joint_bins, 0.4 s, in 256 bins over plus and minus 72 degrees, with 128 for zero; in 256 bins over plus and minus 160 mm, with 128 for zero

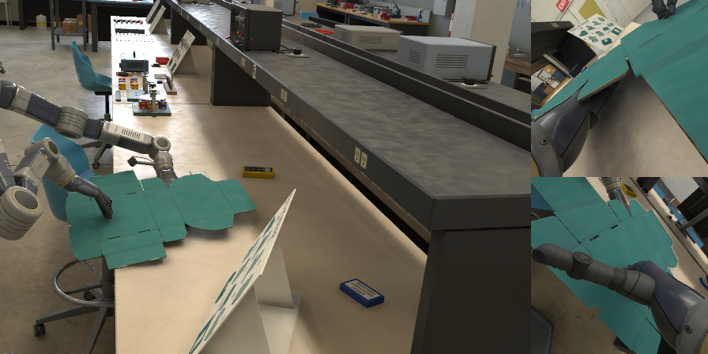R joints 61 58 -113 132 19 -77 63, 358 -108 911, 0 1 -100, 97 26 0, 88, tips 123 3 33, 21 106 124, 4 105 124, -13 107 122, -29 103 103. L joints 11 64 -67 19 119 -71 -99, 621 49 840, 2 -31 -95, -7 95 -31, 28, tips 55 -104 74, 26 -141 100, 4 -154 102, -18 -144 98, -39 -120 88. Torso joints 606. Base. Camera 278 -1758 1623, 33 88 -33, 94 -33 7

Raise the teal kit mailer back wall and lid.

115 132 145 111 142 132 121 234 128 128 128 128 128 128 128 129 129 128 128 128 128 128 128 129 128 128 130 128 128 129 76 128 128 128 128 128 128 128 128 128 128 128 128 128 128 128 127 128 128 128
